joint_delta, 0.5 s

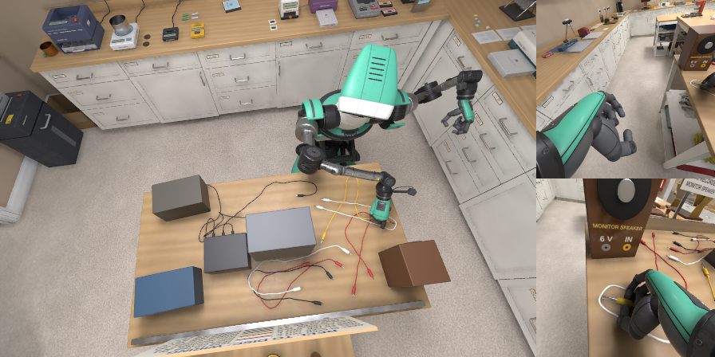R joints 128 15 -105 95 65 -76 128, 619 57 1, 21 34 -92, 83 -56 -2, 4, tips 17 33 106, 19 59 108, 7 45 63, -10 42 56, -22 41 51. L joints 140 124 -56 135 115 -99 55, 289 374 189, 22 -42 -88, -88 -47 1, 14, tips 17 -26 106, 17 -68 108, 6 -43 74, -10 -40 66, -22 -39 59. Torso joints 105. Base. Camera 857 -451 1110, -43 0 -90, 11 99 -5

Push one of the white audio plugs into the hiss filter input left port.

R530574518568512475490511t500493500i499508499m500499511r500499506l501498505 L435288547538488560704500t500500500i500500500m500500500r500499500l500500500 B500500500
